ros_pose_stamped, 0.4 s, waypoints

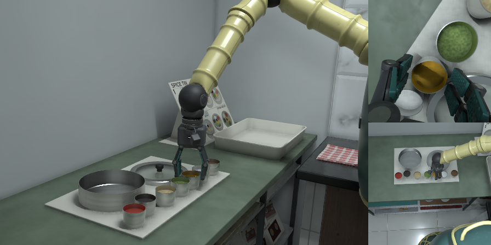R 656 -9 59, -1 0 -100, 97 25 -1, 67. Base. Camera 207 1082 498, 39 -89 -23, -91 -41 4
pose: {position: {x: 0.6562, y: -0.0095, z: 0.0588}, orientation: {x: -0.614, y: -0.789, z: 0.004, w: 0.003}}
gripper: {position: 0.0667}
base: {forward: 0.0000, left: 0.0000, turn_left: 0.000}

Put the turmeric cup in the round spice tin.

pose: {position: {x: 0.6558, y: -0.0095, z: 0.0594}, orientation: {x: -0.614, y: -0.789, z: 0.004, w: 0.003}}
gripper: {position: 0.0463}
base: {forward: 0.0002, left: 0.0000, turn_left: 0.000}
